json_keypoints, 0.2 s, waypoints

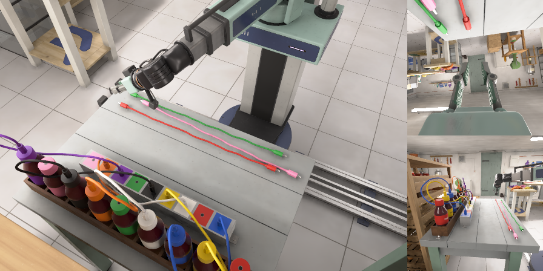R 573 -339 920, -1 -79 -61, 100 -6 6, 27. Base. Camera 1108 287 1666, -52 -29 -80, -48 88 -1
{"arm": {"points": [574.3, -244.3, 993.2, 550.0, -338.0, 918.6, 596.5, -340.8, 921.6]}, "base": [0.0, 0.0, 0.000]}

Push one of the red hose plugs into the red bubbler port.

{"arm": {"points": [563.4, -248.1, 942.8, 541.2, -346.7, 874.1, 587.9, -346.2, 874.1]}, "base": [0.0, 0.1, 0.000]}
